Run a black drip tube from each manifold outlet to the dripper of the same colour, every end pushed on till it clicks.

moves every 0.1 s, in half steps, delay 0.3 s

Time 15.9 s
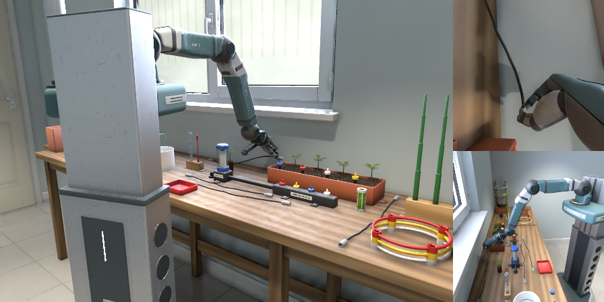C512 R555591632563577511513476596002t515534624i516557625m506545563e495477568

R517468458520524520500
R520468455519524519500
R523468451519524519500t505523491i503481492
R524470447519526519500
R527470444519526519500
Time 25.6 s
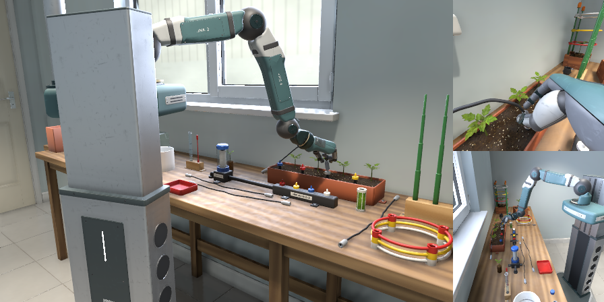C512 R591580564527575560593495464005t515533624i515561625m507544574e518462530

R500502500t500504499i500496499
Rt501512496i502488496m500500497
Rt501517494i503483494
Rt501519493i503482493m500500497
R500502500500500500500t501521492i503480491m500500497
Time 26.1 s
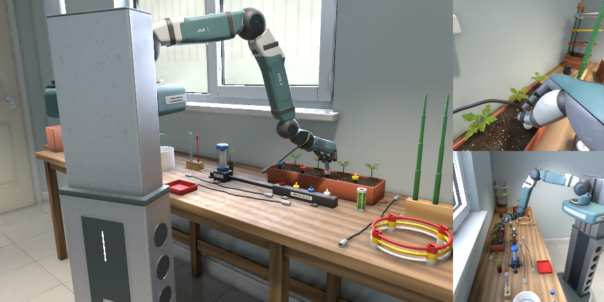C512 R591580564527575560593495464000t515536625i516557626m507544574e518462530

Rt502525490i504477489m500500497
R501500496t502527488i504475487m500500497
R502498493m500500497
R503498490500502500500m500500497
R502500489m500500497
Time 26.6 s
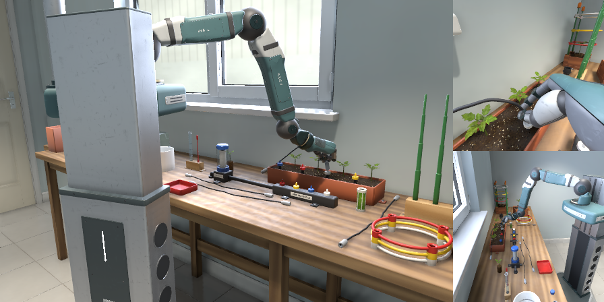C512 R591580564527575560593495464000t516538624i519554625m507544569e518462530

R503500490
Rm500500497
hold
hold
R501500497t503523490i504478490
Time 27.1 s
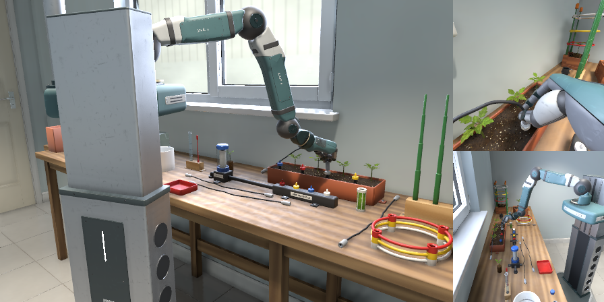C512 R591579563528575560593495463000t515539624i517554625m507544565e518461530

Rt502511495i502490495m500499503
R501498496t501497499i500504499m500499508
R501500496t501492500i499509500m500500510
Rt501491501i498510501
hold
Rt500497500i499502500
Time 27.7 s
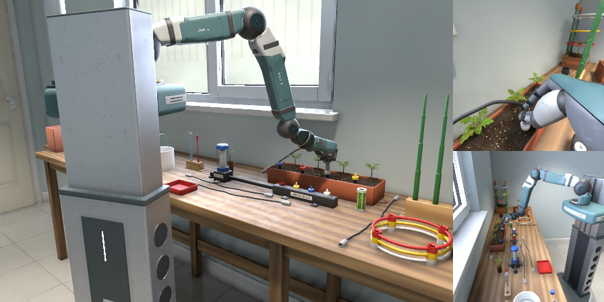C512 R591579563528575560593495463000t515537624i517555625m507543566e518461529

Rt499500500
Rt500499500i500501500
R498502505
R494504508500498500500
R494502508
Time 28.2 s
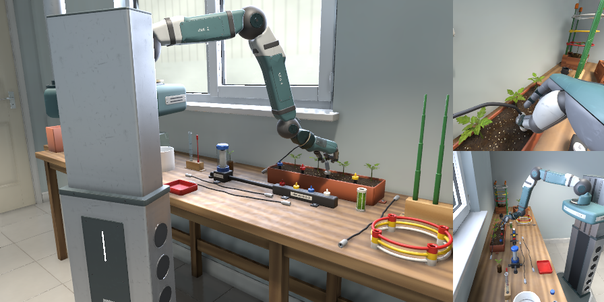C512 R591579562528575560593495463010t515529624i515564625m507544574e518461529

R497500503
hold
hold
Rt500506500i500495500
R498500501
Ri501494500
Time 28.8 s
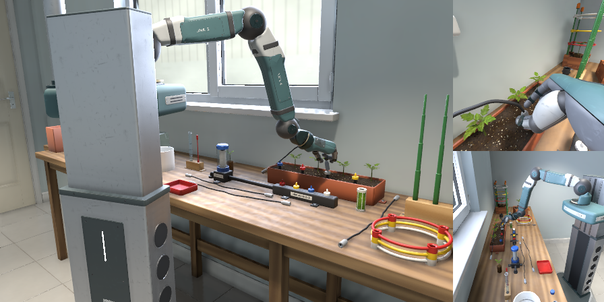C512 R591580564528575560593495464011t515528624i515565626m507544574e518462530

Rt500505500i501494500
Rt500505500i501494500
Rt500505500i501494500
R500502500t500505498i501495498
Rt501514495i502485494m500500498
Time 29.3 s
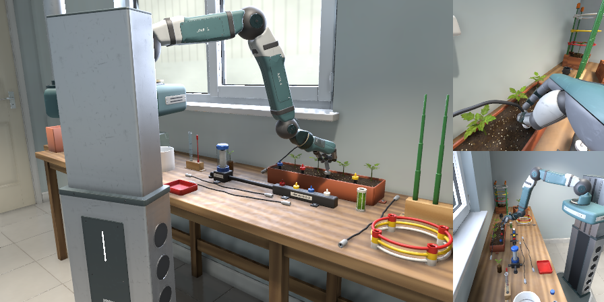C512 R590580564528575560593495464001t515535625i516558626m507544574e518462530

Rt502523491i504477490m500500497
R500502500t502526490i504475489
Rt503527488i505473487m500500497
Rm500500497
Rm500500497
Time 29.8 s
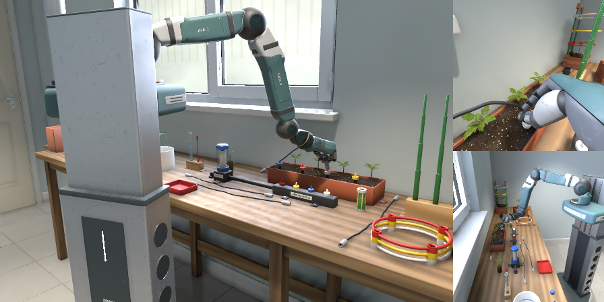C512 R590580564528575560593495464000t516537624i516555626m507544572e518462530

R501502497m500500497
R502500495
R504500494m500500497
R504500494500502500500
R502500495m500500497
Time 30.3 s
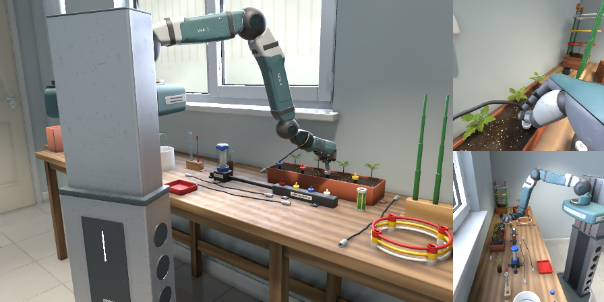C512 R591580563528575560593495464000t516538624i517555626m507544567e518462530

hold
hold
R501498497m500501499
Rt501521491i503479490m500500501
Rt500507497i501493496m500500504
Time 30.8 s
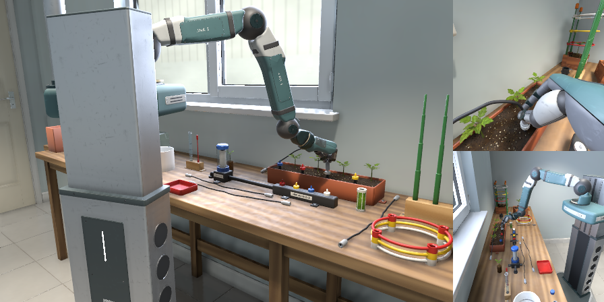C512 R591580563528575560593495463000t516538624i517555626m507544564e518462529

R500498500t499494500i498506499m499499510
Rt499492500i498509500
Rt499492500i498509500
Rm500500502
Rt500498500i500502500m500500501
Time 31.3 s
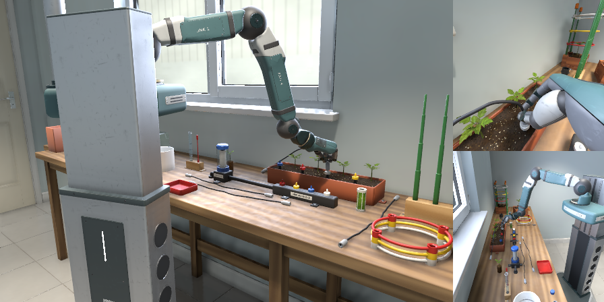C512 R591579563528575560593495463000t516536624i516557625m506543570e518461529

Rt500497500i500503500m500500501
R498504505500498500500
R497506510
R498504507
R499502503
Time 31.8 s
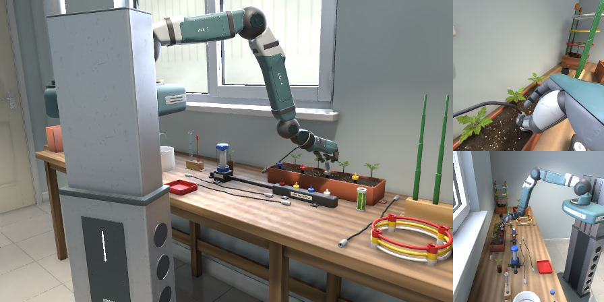C512 R591579563528575560593495463011t515529624i516565625m506544574e518461529

hold
hold
R501500502t500505500i500497500
hold
R501500502i500497500
Rt500504500i500497500
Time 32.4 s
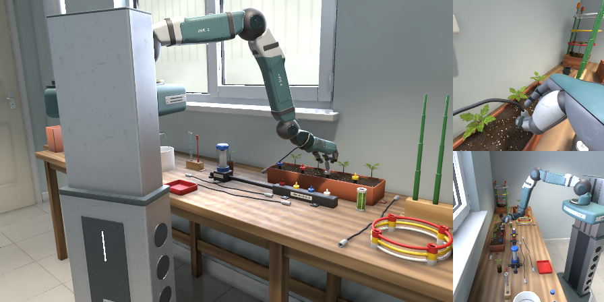C512 R591580564528575560593495464013t515527624i515566625m506544574e518462530

Rt500503500i500497500
Rt500503500i500496500
R500502500t500503500i500496500
Rt500504500i500496500
Rt500499500i500496500
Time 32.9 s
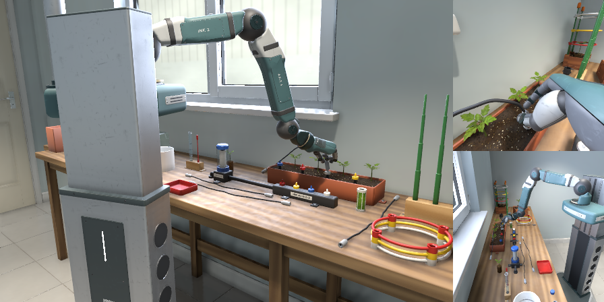C512 R591580564528575560593495464004t515534624i516562625m506544574e518462530

Rt500500499i500499500
Rt501509497i502491497m500500499
Rt502520493i503483493m500500497
Rt502526489i504478489
Rt502524490i504478489m500500497
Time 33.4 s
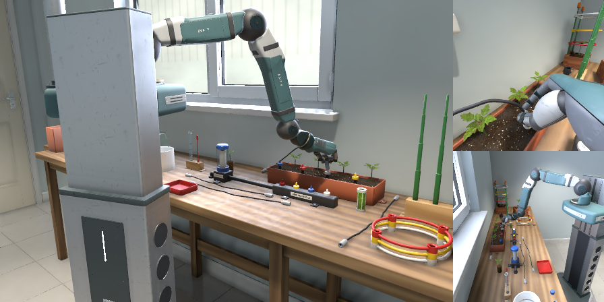C512 R591580564528575560593495464002t515534624i516558625m506544574e518463530

Rm500500497
Rm500500497
Rt503524490m500500497
Ri504478490m500500497
hold
Rm500500497
R501500497
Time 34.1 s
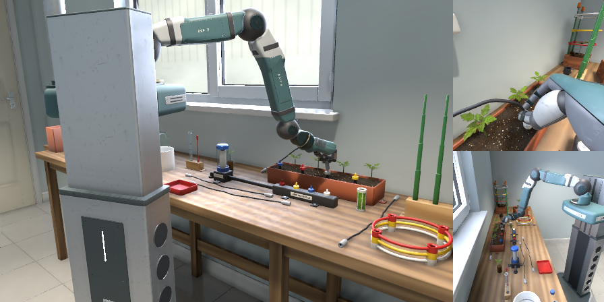C512 R591580564528575560593495464000t515537624i516556624m506544568e518463530

R502498493i504477489m500500497
R504498492
R504498492500502500500
hold
hold
R501498497
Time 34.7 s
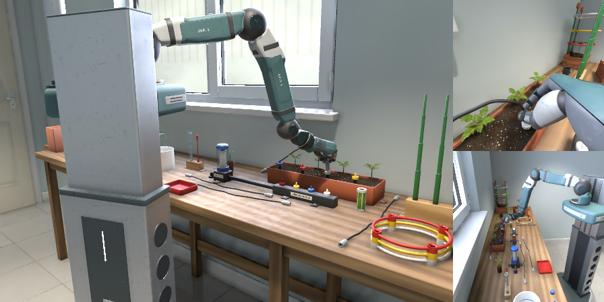C512 R591580563528575560593495463000t516538624i517556625m506544564e518462530

hold
R501502496
R502508493
R502516493
R501522496
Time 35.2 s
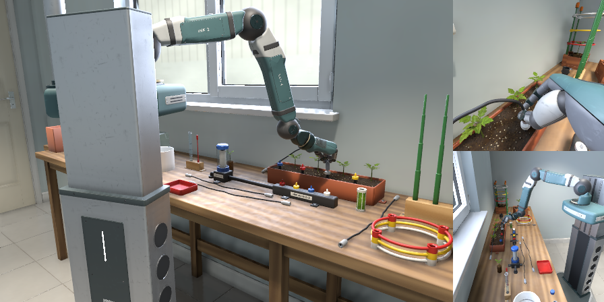C512 R591580563528575560593495463000t516538624i517556625m506544564e518462530

R499528496
R497530497
R497530497
hold
hold
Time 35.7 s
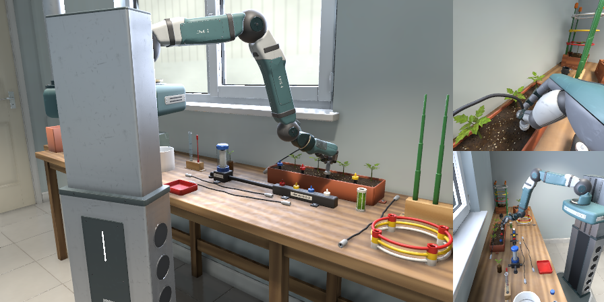C512 R592581562529575560592494463000t520538624i518556625m506544563e519464529

R498514501
R496506501m500501499
R498502501t497516494i501485494m500500502
R498496501t496501499i499500499m500499507
R498496501t496490501i498510501m500499506
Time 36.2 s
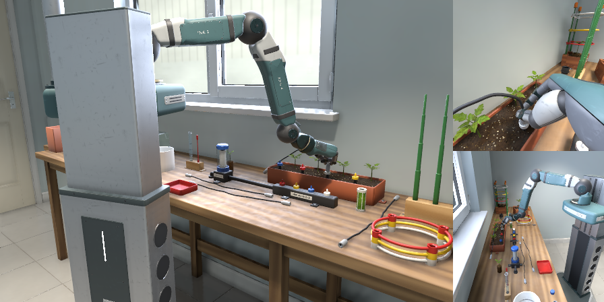C512 R592582562529575560592494462000t520538624i518556625m506544563e519465529

Rt497488501i499511501m500500508
Rt497488501i499511501
Rt499495500i500505500m500499503
Ri500501500m500500502
hold
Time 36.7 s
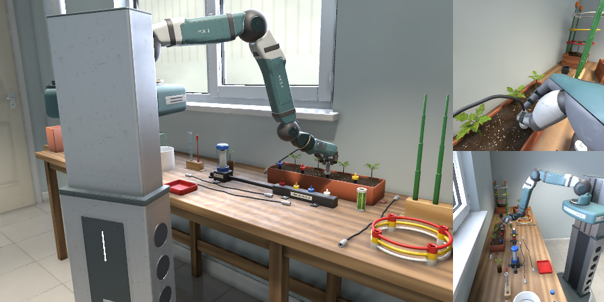C512 R591582562528575560593495463007t516531624i515563625m506544570e519464529

R499498498i500499500
R493490486500502500500
R482480473
R461474474496500501500
R442472487492494501500
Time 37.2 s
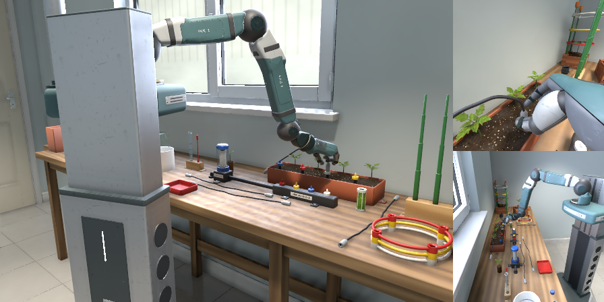C512 R591581562528575559593495463015t515526624i515568626m506543574e519463529

R424480514487486500500
R412490540485478501500
R408494556484472502500
R410494564483468500500
R415496571483468500500
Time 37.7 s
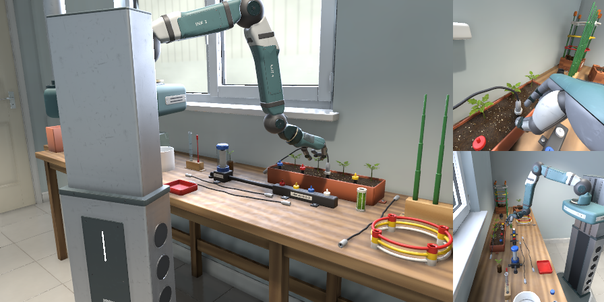C512 R577575560525579556595493469015t515526624i515568626m506544574e516453529

R421496577485466499500
R430498583485466499500
R438500588485466499500
R446504594485466499500
R454510597486466497500
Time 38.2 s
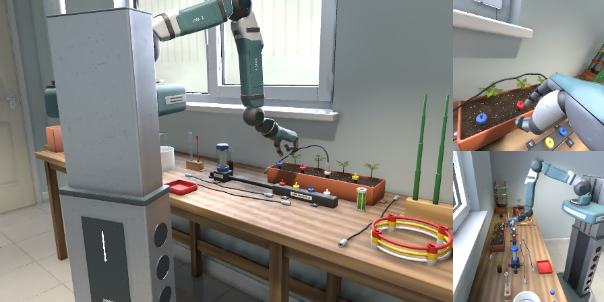C512 R554574577510587547599489499015t515526624i515568626m506544574e509446540

R462518603486466497500
R469524604486466497500
R476530606485466495500
R481534607485468495500
R486538603487472494500
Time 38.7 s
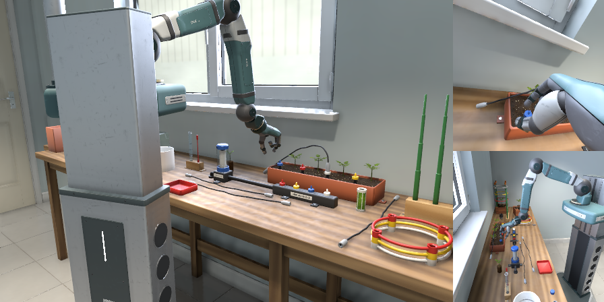C512 R541577601499593536594489532015t515526624i515568626m506544574e500447554

R492542596487474494500
R499550575490480495500
R507554549494488496500
R510550522
R510540503
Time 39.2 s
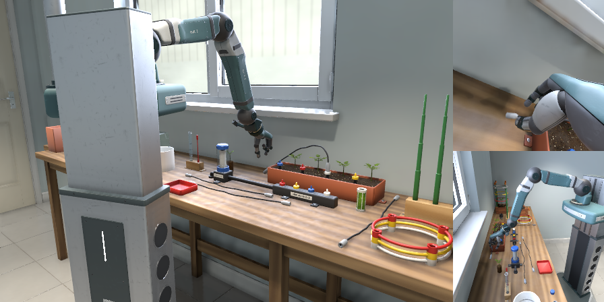C512 R537588628496597522581490558015t515526624i515568626m506544574e494459566

R508522497
hold
hold
hold
R504512499502498495500
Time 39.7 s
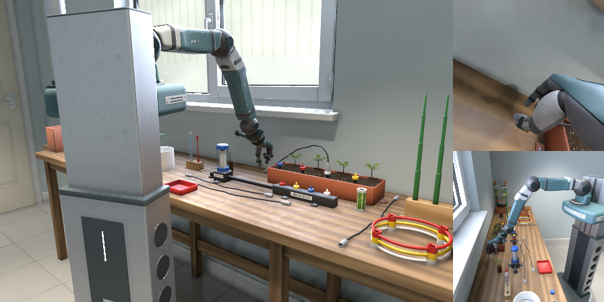C512 R539598632496598520579490561015t515526624i515568626m506544574e494473569

R508524499504494488500
R510530499502496489500
R510528499502498493500t500505500i500494500
R508526497
R508522497i500494500
Rt500504500i500493500
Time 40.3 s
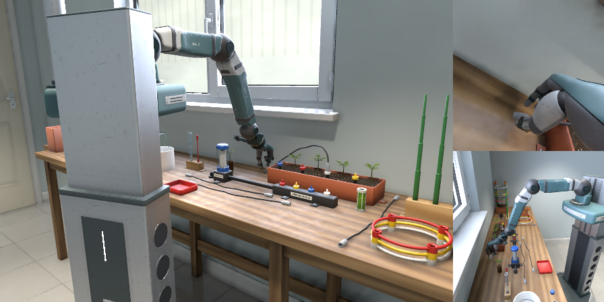C512 R541602632502598522576484563015t515526624i515568626m506544574e494478569

Rt500504500i501494500
Rt500504500i501493500
Rt500503499i501494498
Rt501511496i502487495m500500498
Rt502520493i503480491m500500497
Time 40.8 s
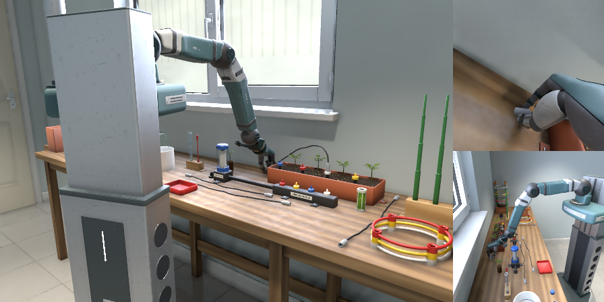C512 R543607631503597522576483563005t515532624i516559626m506544574e495482568

Rt503523492i504480491m500500497
Rt503523492i504480491m500500497
Rm500500497
R500488500m500500497
R499474498499498498500m500500497
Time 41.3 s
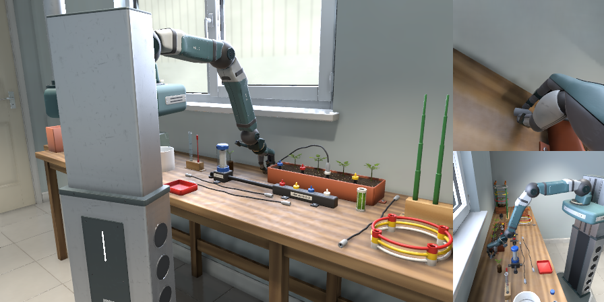C512 R543607631503597522576483563002t515533624i516556625m506544571e495482568

R501458491498496494500
R501450480495492491500m500500497
R501446461490488484500
R503446444486484478500
R504448433483482476500t503523491m500500497
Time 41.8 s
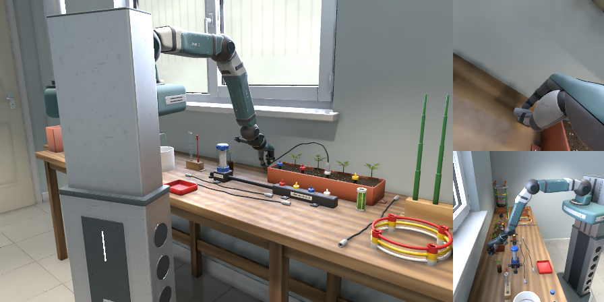C512 R543601631505597522575482564002t515533624i516556625m506544568e495477568

R505448430480482475500
R508450427480482473500
R510454426480482473500
R514462427478484474500
R518470426478484474500
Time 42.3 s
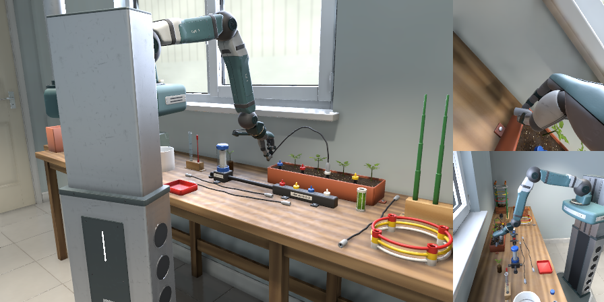C512 R544585613524597510559478578002t515533624i516556625m507544564e497459563

R528482418479490476500
R537496408480496480500
R544504404484502485500
R545506401488508490500
R546506398491514493500
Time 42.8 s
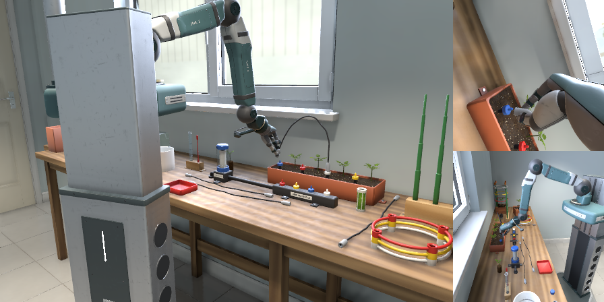C512 R549577594544590497543481588002t515534624i516556625m507544563e500448555

R546506397494516494500
R546508397494518496500
R549508400494518496500t504521492m500501499
R552508403492516494500
R554510406490514495500
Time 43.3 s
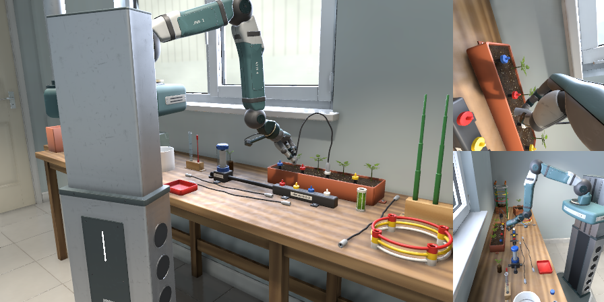C512 R562579565552583483550486585002t515534624i516556625m507544563e509449542

R555512417487510494500
R554514430487506492500
R543522448487502494500
R532528465488500496500
R517532483492498496500
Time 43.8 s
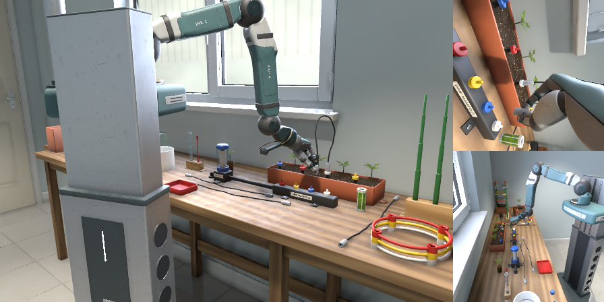C512 R577581541554579469560491580002t515533624i516556625m507545562e516453528

R506530494495498498500
R501520497
hold
hold
hold
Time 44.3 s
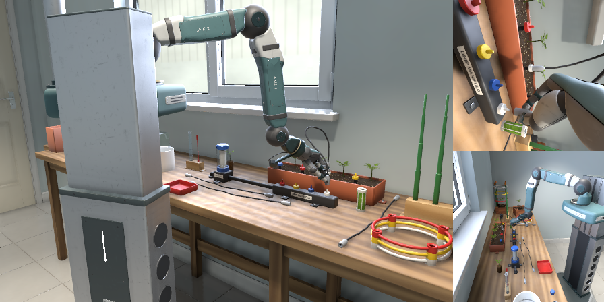C512 R582589534556574464559495581002t515533624i516556625m507545562e520461524

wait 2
R501506502504502499500
R501510502506504500500
R501512502
R500512500
R500514500
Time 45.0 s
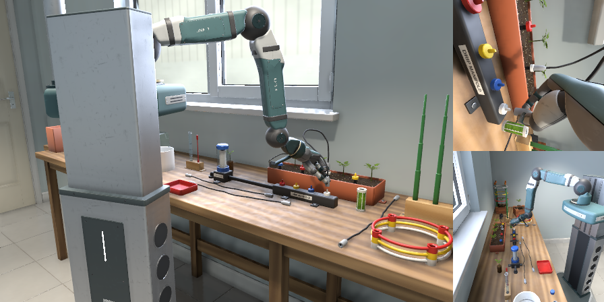C512 R583589534556574464559494580002t515533624i516556625m507545562e520463524

R500514500
R499512498t504522491
R497514499
R497514499
R499510498501502502500
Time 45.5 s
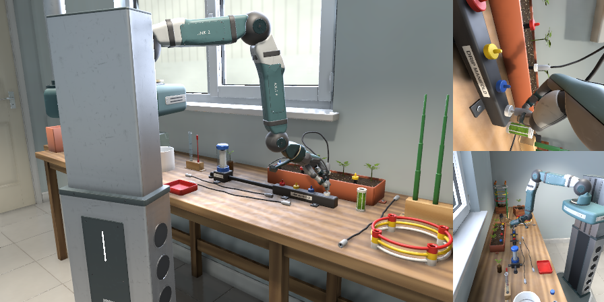C512 R583593535556575465560493580002t515534624i516556625m507545562e521466524

R499508498
hold
Rt505518494i503481493
R500504500t502507498i501492497
R500500500t500499500i500501500
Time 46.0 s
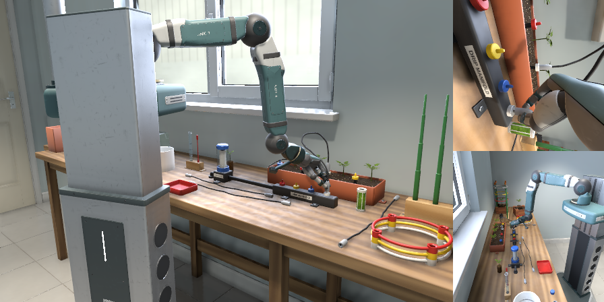C512 R583594534556575465561492579002t514535623i516557626m507545562e521467524

R500496500500500500500t500497500i500503500
R500492500t500496500i500504500
R503486501
R502480499501500497500i499503500m500500501
R500484500t501500501m500500502
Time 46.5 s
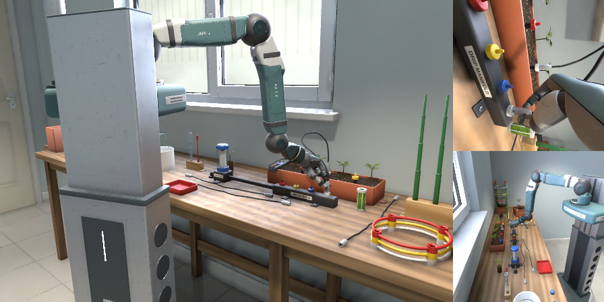C512 R582594534555575465561492579005t514533624i516559626m507545562e521467524

Rm500499508
Rm500499507
Rm499499511
Rm499500510
Rt501503500i501496500
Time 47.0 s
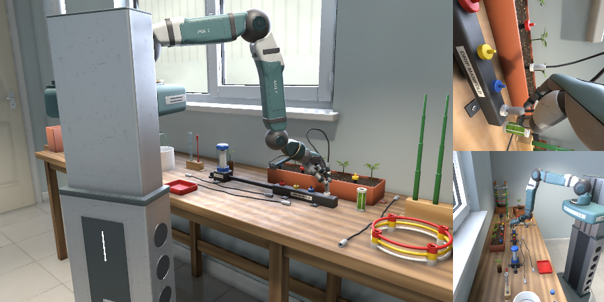C512 R583590535556575465560491579009t515530624i515563626m507544567e520464524

R498500501t500506500i501493500m500500501
R496498501i501493500m500500497
R496498501t500505500i501493500
Rt500505500i500499499
R497502499t501509497i502489496m500500499
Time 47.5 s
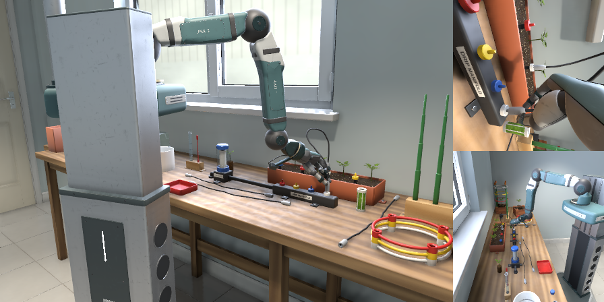C512 R583590535556575465560491579004t515533625i516560626m506544578e520464524

Rt502519493i503478492m500500497
Rt503527488i505470487
Rm500500497
Ri506471486m500500497
Rm500500497
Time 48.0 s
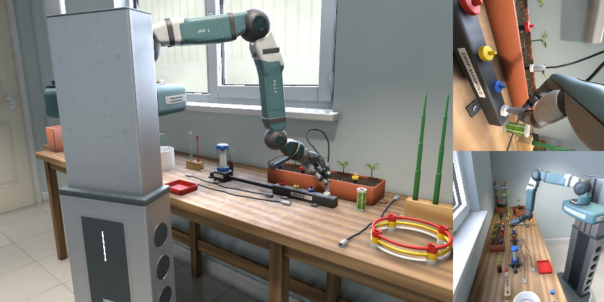C512 R582590535557575465560491579000t515537624i516556626m506543573e520464524

Rm500500497
R501502497
R502500495m500500497
R502504495
R501510496t503527488m500500497
R498516494501502502500
